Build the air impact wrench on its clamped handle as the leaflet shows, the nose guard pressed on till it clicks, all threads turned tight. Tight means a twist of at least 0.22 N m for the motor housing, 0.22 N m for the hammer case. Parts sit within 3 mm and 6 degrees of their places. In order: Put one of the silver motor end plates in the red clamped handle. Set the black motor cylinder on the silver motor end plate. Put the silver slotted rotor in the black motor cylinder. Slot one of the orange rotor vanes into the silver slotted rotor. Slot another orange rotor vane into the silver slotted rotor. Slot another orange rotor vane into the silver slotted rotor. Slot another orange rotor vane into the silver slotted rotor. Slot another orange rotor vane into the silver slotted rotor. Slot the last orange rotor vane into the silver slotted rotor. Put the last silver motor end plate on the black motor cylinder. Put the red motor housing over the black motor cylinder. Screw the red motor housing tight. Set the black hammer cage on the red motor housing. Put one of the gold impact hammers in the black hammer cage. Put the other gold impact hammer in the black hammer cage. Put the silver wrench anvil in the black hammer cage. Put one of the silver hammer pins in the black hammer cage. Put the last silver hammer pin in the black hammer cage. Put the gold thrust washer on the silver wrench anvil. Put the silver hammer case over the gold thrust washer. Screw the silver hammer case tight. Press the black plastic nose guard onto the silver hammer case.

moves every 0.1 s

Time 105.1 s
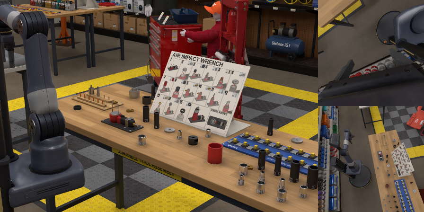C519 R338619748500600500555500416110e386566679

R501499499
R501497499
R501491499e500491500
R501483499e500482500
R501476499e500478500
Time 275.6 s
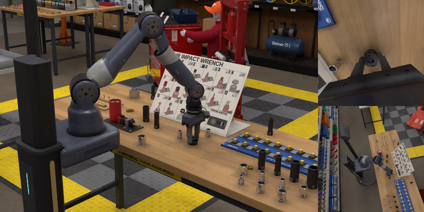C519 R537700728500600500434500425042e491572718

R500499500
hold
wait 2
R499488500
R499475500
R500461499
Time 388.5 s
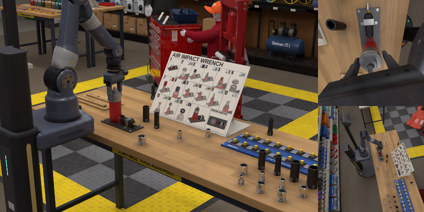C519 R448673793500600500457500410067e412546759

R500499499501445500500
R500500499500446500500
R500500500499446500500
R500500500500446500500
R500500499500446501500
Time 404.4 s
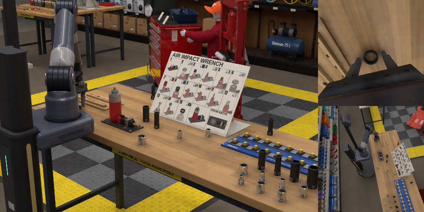C519 R394702845500600500427500431063e394569806

hold
R500499499500500500460
R500499499500500500460
R500499500500500500460
R500499499500500500460
R500500499500500500460
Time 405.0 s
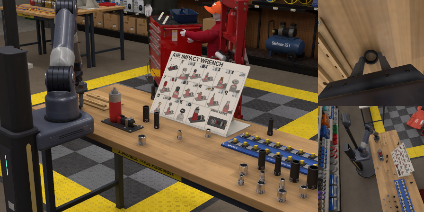C519 R393702845500600500427500431041e394569806

R501500499500500500490
R501500499500500500490
R500500499500500500490
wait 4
R501489499
R501476500
R500462500
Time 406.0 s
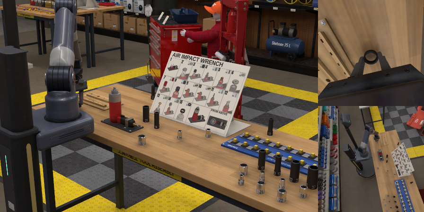C519 R394697845500600500427500431041e394566803

R500454499
R503452496
R507455493
R514461487
R522469480
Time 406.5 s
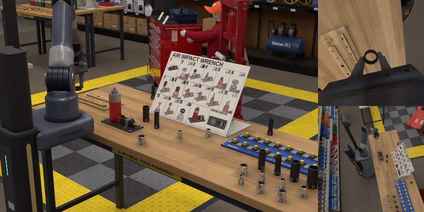C519 R395675843500600500427500431041e395553785

R530475473
R533480468
R536482466
R537482465
R538482465
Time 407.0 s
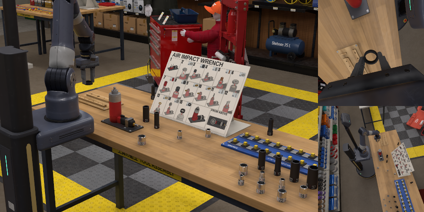C519 R414662825499600500427500431041e400546765

R538482465
R537483465
R538482464
R538482465
R537483466
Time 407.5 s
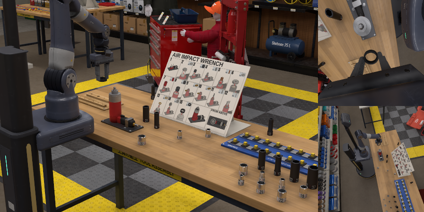C519 R434652806499600500427500431041e399543749

R532487470
R527493475
R521507481
R515520487
R509525493
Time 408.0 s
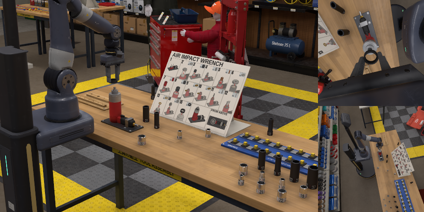C519 R447653794500600500427500431041e399543747

R503522498
R500512500
R500504500
hold
hold
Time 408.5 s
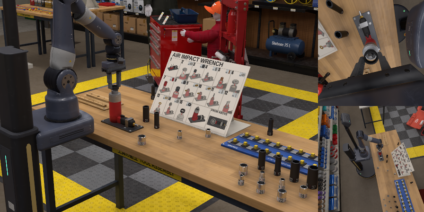C519 R447659793500600500427500431041e403544751

hold
R501502499
R501504499
R500505500
R500505500
R500505499
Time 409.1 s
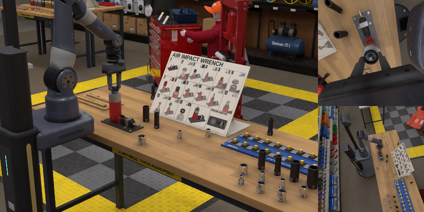C519 R448661793500600500427500431041e404544752

R500505499
R500505500
R500505500
hold
hold
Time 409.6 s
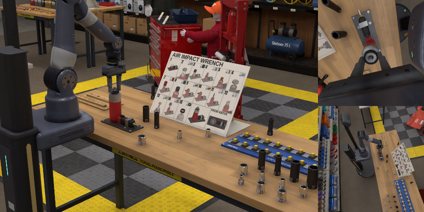C519 R448664793500600500427500431041e406544753

hold
R500502499
R500504499
R500505499
R500506500
R500508500
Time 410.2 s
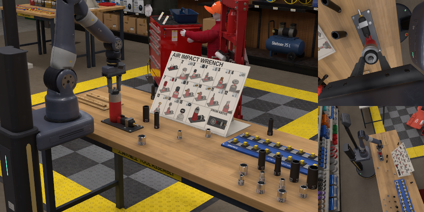C519 R448664793500600500427500431041e406544754

R500510499
R500509499
hold
hold
R500505499
R500502499
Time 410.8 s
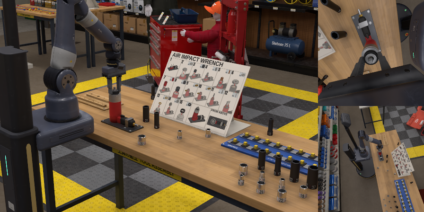C519 R448665793500600500427500431041e407544754

R500500499
R500497499
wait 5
R500500499
hold
hold
hold
R500500499500500500517
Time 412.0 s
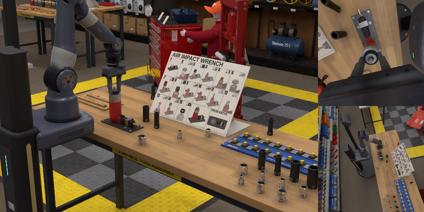C519 R448665793500600500427500431041e407544754

hold
hold
hold
R500495500
R500485500
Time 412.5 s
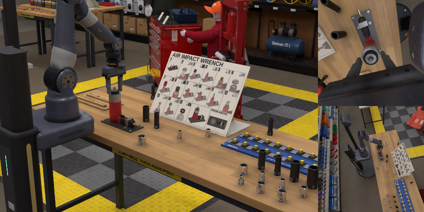C519 R448664793500600500427500431058e406544754

R500475499
R501465499
R501463500
R500469500
R500480500
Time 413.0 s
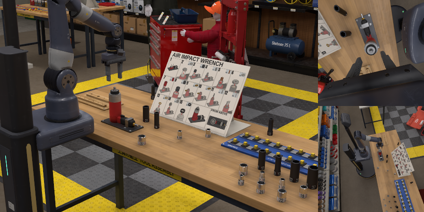C519 R448649793500600500427500431058e397543745

R500491500
hold
hold
hold
hold
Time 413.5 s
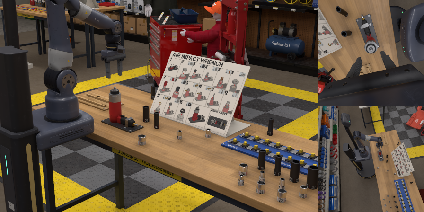C519 R447646793500600500427500431058e396543744

hold
hold
hold
hold
hold
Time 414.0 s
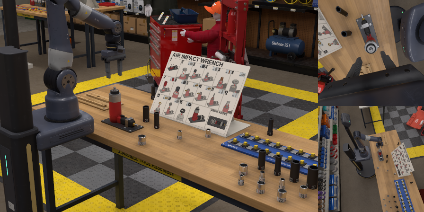C519 R448646793500600500427500431058e396543744

done
